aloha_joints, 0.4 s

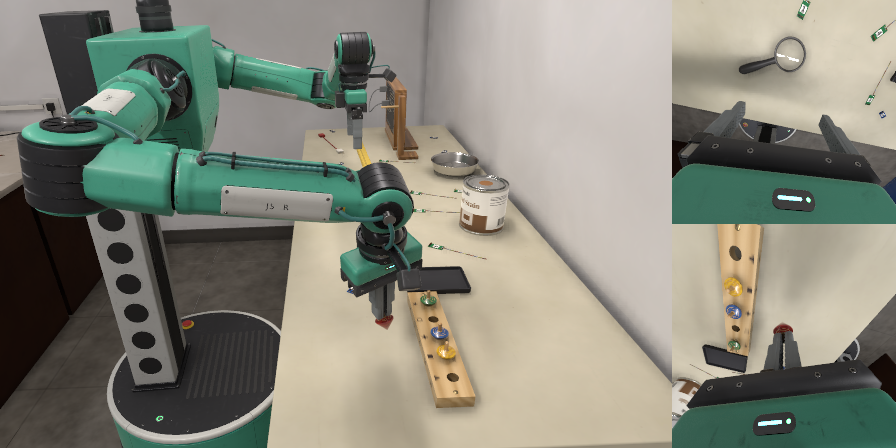R joints 25 90 -35 93 101 -77 69, 467 -614 898, 5 19 -98, -92 -36 -12, 4. L joints 74 7 -64 100 77 -115 87, 498 -58 1011, 0 0 -100, 0 -100 0, 110. Torso joints 610. Base. Camera 354 -1202 1344, 7 89 -45, 100 -9 -3
[1.288, 0.118, -1.124, 1.747, 1.340, -2.012, 1.513, 1.00, 0.444, 1.579, -0.617, 1.630, 1.755, -1.338, 1.205, 0.04, 0.610, 0.000, 0.000, 0.000]

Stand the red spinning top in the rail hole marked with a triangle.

[1.288, 0.118, -1.124, 1.748, 1.340, -2.012, 1.513, 1.00, 0.597, 1.353, -0.549, 1.239, 1.731, -1.623, 1.218, 0.00, 0.610, 0.000, 0.000, 0.000]
